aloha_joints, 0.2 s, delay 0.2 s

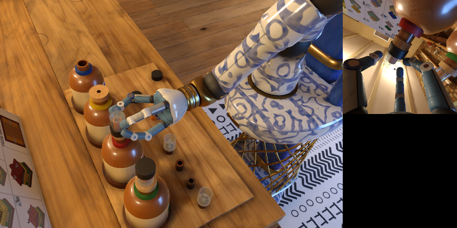R joints -49 37 -44 144 8 -80 -66, 595 59 228, 100 7 0, -7 100 1, 39, tips 0 -51 147, 14 8 147, -14 8 147. Torso joints 523. Base. Camera 718 446 744, -34 -55 -76, -88 47 5
[-0.862, 0.637, -0.765, 2.510, 0.133, -1.389, -1.156, 0.27, 0.000, -0.051, 0.147, 0.014, 0.008, 0.147, -0.014, 0.008, 0.147, 0.523, 0.000, 0.000, 0.000]

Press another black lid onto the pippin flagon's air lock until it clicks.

[-0.856, 0.641, -0.765, 2.510, 0.128, -1.393, -1.152, 0.27, 0.000, -0.051, 0.147, 0.014, 0.008, 0.147, -0.014, 0.008, 0.147, 0.523, 0.000, 0.000, 0.000]
